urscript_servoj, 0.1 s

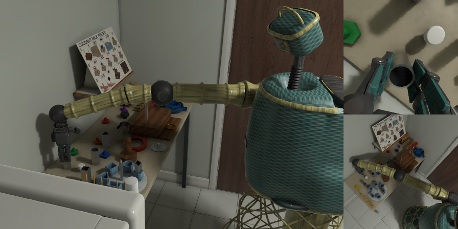R joints 97 -8 9 23 -9 -75 -6, 1047 -48 73, 0 0 -100, -30 95 0, 36. Torso joints 581. Camera 426 1236 1005, 7 -89 -46, -100 -9 2
servoj([1.6980, -0.1470, 0.1629, 0.4016, -0.1493, -1.3023, -0.1015])
rq_move(172)
set_torso([0.581])

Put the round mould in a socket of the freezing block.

servoj([1.6985, -0.1470, 0.1630, 0.4013, -0.1492, -1.3032, -0.1015])
rq_move(190)
